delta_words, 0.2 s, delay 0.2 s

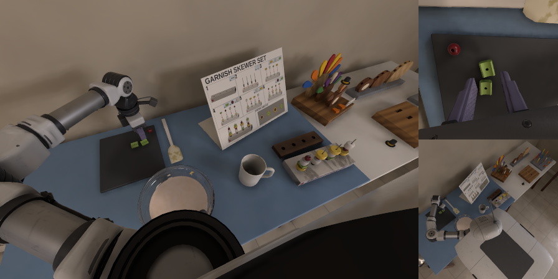R -275 527 442, -1 100 -1, 61 0 -80, 35. Base. Head -22 52. Camera 605, 0 79 62, 100 0 0

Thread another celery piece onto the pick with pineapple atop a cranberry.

R down 32 away 1 tipaway 1 B500500500
